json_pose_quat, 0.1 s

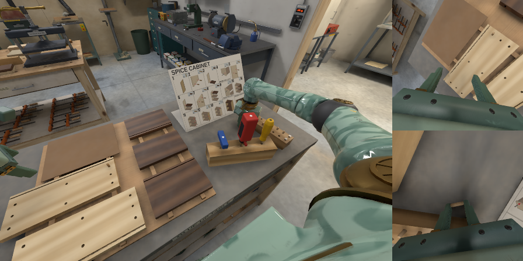R 492 -526 883, 1 -1 -100, 88 48 0, 29. L 549 251 1063, 38 0 -93, -85 -41 -34, 70. Base. Head -30 45. Camera 127 -41 1403, 61 -35 -71, -50 -87 0
{"right": {"position": [0.492, -0.526, 0.883], "rotation": [0.004, 0.510, 0.860, -0.001], "gripper": 0.029}, "left": {"position": [0.549, 0.251, 1.063], "rotation": [0.104, -0.824, 0.533, -0.161], "gripper": 0.070}, "base": [0.000, 0.000, 0.000], "head": [-0.525, 0.786]}

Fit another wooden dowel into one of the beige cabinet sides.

{"right": {"position": [0.492, -0.523, 0.882], "rotation": [0.004, 0.488, 0.873, -0.001], "gripper": 0.023}, "head": [-0.522, 0.785]}
